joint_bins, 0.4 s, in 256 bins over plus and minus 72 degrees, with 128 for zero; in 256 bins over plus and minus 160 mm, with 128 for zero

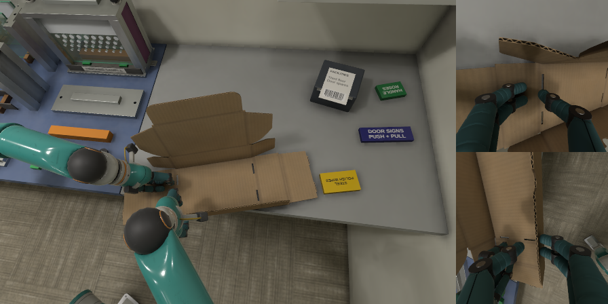R joints 94 57 -50 106 -104 85 24, 556 -91 850, 24 23 -94, -69 -64 -34, 23, tips 0 -21 145, 12 19 147, -12 20 147. L joints 102 47 -68 97 -112 72 26, 590 13 804, 34 -24 -91, 59 -70 40, 17, tips 0 18 146, 12 -17 147, -12 -14 146. Torso joints 358. Base. Camera 544 -319 1505, 29 32 -90, 60 -79 -8

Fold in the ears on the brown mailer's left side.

134 118 124 113 128 131 124 35 128 128 128 128 128 128 128 128 127 128 128 128 128 128 128 128 69 128 128 128 128 128 128 128 125 128 128 128 128 128
